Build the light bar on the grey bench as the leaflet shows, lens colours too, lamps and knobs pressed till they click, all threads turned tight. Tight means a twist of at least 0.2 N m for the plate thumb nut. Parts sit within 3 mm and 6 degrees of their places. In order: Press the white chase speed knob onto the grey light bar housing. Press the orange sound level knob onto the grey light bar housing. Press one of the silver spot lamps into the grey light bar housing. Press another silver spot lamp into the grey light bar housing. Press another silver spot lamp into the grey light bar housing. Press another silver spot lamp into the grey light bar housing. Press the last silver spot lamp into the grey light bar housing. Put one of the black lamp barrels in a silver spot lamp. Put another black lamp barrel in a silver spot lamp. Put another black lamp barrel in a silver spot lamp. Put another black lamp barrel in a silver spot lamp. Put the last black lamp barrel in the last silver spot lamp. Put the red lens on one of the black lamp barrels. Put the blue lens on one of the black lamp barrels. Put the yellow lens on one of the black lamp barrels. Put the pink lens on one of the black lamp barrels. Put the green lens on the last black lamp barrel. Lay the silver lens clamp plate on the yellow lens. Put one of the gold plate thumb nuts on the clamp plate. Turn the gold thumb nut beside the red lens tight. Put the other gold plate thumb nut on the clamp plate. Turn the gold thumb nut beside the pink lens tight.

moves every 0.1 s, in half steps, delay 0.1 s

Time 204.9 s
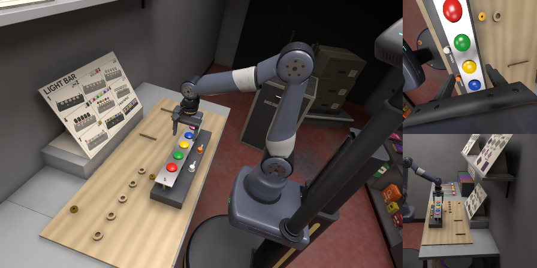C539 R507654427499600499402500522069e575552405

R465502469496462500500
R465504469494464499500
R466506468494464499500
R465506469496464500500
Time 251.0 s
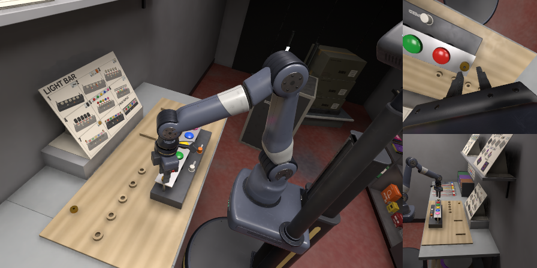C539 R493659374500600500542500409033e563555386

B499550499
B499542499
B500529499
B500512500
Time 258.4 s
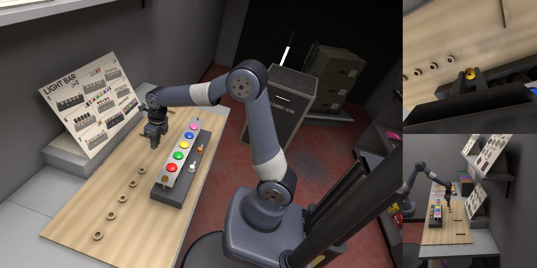C539 R480668426499600500532500595024e543564392

R565482570501462498500
R564482572500462500500
R562482571500462500500
R565482570501462498500
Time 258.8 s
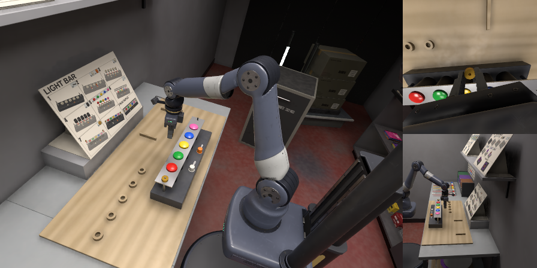C539 R494664441499600500503500600024e551562397

R563482570501462498500
R563482570500462500500
R563482570500462500500
R563484570500462500500
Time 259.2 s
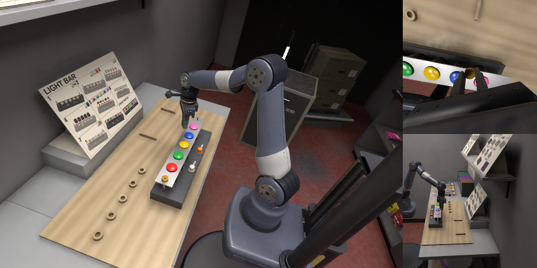C539 R508660457500600499474500597024e557561402

R561488569500464500500
R558494563500466500500
R543504545503474499500
R525512527503478499500
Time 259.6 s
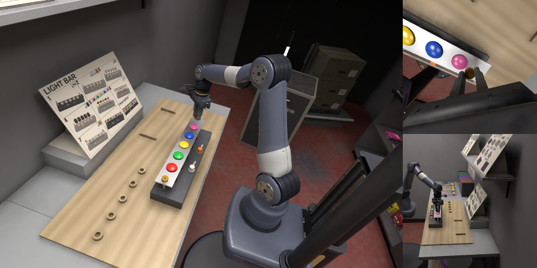C539 R521658472499600499449501586024e562563409

R510510511500448500500
R501502503500412500500
R499498497500396500500
R501498498500392500500
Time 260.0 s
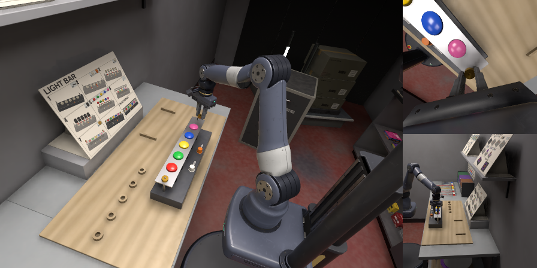C539 R524660476500600500419500559024e562564411

R501498498500394500500
R501498498499402502500
R501498498499436502500
R500498500500478500500
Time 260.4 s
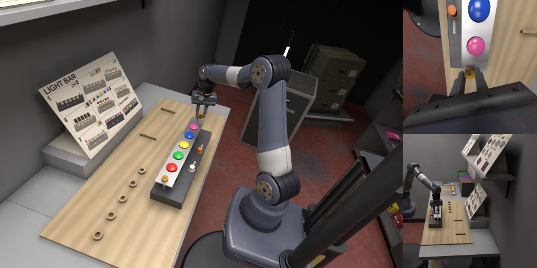C539 R524660476500600500401500484024e562564411

hold
R501500498500500500500
hold
hold
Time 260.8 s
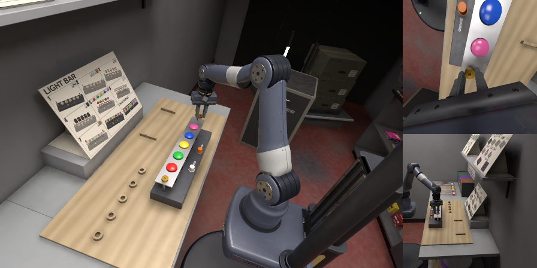C539 R524660476500600500403500474024e562564411

hold
hold
hold
hold
hold
R501498498
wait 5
R495504507500494500500
R489508515500490500500
R489512515500492500500
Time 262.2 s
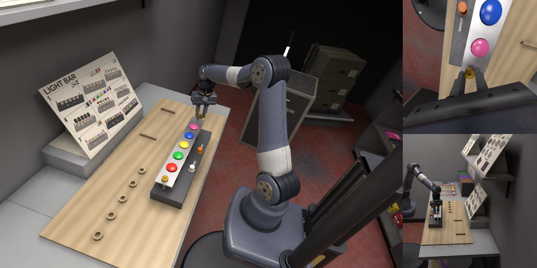C539 R524660476500600500404500473024e562564411

R494512508502494501500
R498512504
R500512500500500500500
R501508498
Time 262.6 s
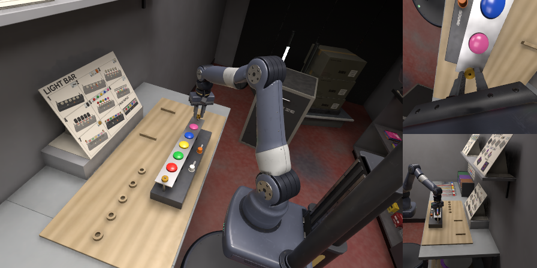C539 R522663479500600501405500468024e560566414

hold
hold
R501502498
R501506498
R501508498
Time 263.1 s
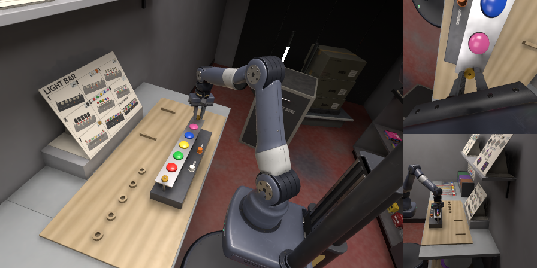C539 R522664479500600500405500468024e560567414

R501508498500508500500
R502504496500546500500
R501506498500588500500
R502506496500608500500
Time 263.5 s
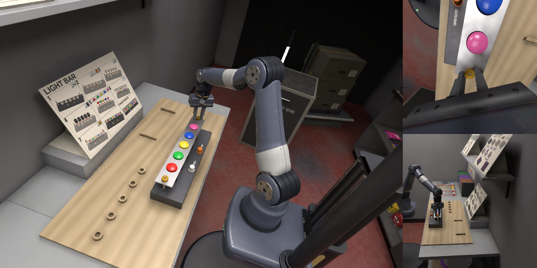C539 R522665479500600500402500482024e560567415

R501506498500610500500
R501506498500612500500
R501506498500614500500
R501506498500612500500
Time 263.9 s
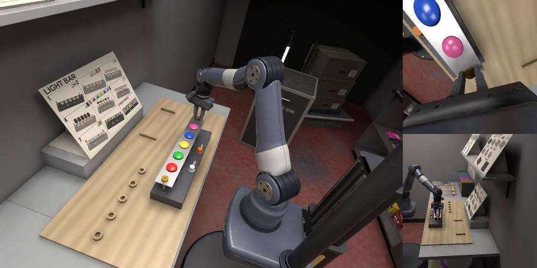C539 R522665479500600500420500560024e560567415

R501506498500610500500
R501506498500612500500
R501506498500614500500
R501506498500612500500
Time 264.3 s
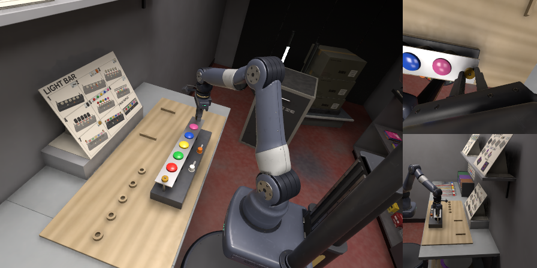C539 R522665479500600500490500600024e560567415

R501506498500612500500
R501506498500612500500
R501506498500612500500
R500506500500614500500
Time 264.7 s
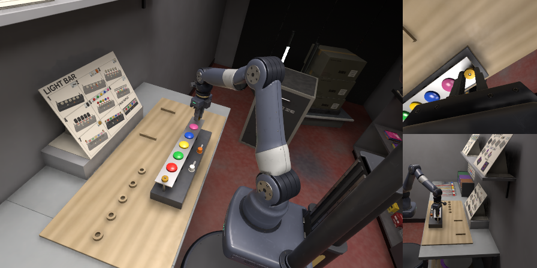C539 R522665479500600500567500574024e560567415

R500506500500614500500
R500506500500612500500
R500506500500612500500
R500506500501612498500
